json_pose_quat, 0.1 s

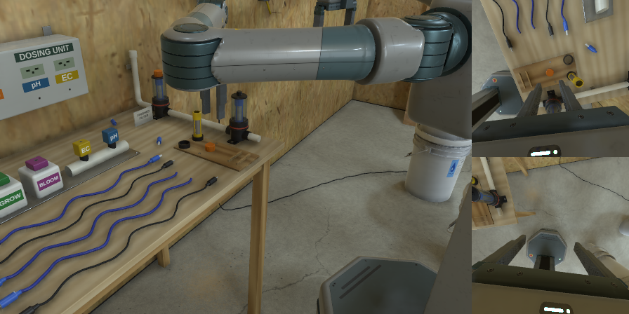R 442 13 1037, 0 0 -100, 0 -100 0, 128. L 525 398 901, 0 0 -100, 99 17 0, 45. Base. Camera -275 974 1294, 68 -56 -48, -63 -78 1
{"right": {"position": [0.442, 0.013, 1.037], "rotation": [0.001, 1.000, 0.000, -0.001], "gripper": 0.128}, "left": {"position": [0.525, 0.398, 0.901], "rotation": [0.001, -0.646, -0.764, 0.000], "gripper": 0.045}, "base": [0.000, 0.000, 0.000]}

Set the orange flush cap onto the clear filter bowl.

{"right": {"rotation": [0.001, 1.000, 0.000, 0.000]}, "left": {"position": [0.523, 0.412, 0.860], "rotation": [0.000, -0.481, -0.877, -0.003]}}
